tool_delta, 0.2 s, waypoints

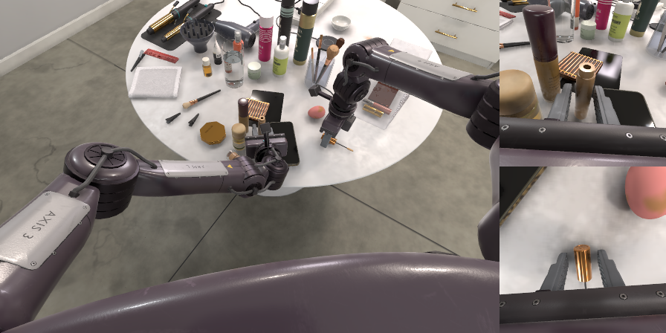R 244 638 478, -1 100 -1, 56 1 83, 40. L 34 604 491, -9 34 94, 100 0 10, 30. Camera 1400, 0 86 51, 100 0 0

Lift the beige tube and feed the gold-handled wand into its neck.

R500500500500500500494 L500500500500500500494
